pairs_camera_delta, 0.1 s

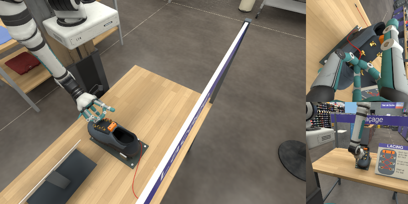R -250 82 844, 63 75 19, -57 62 -53, 1, tips 0 -7 133, 100 -32 140, 6 6 133, -5 8 134, -101 -32 139. Base. Camera 849, 0 -61 -80

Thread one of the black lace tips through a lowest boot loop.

position x=-1 y=+1 z=+4 rotation rx=+2.7 ry=-3.1 rz=+1.7 grip=-1 thumb thumb_x=+0 thumb_y=+4 thumb_z=-3 index index_x=+4 index_y=-1 index_z=-3 middle middle_x=-4 middle_y=-2 middle_z=-3 ring ring_x=+3 ring_y=-4 ring_z=-2 little little_x=-5 little_y=-2 little_z=-4 | base forward=+0 left=+0 turn_left=+0.0
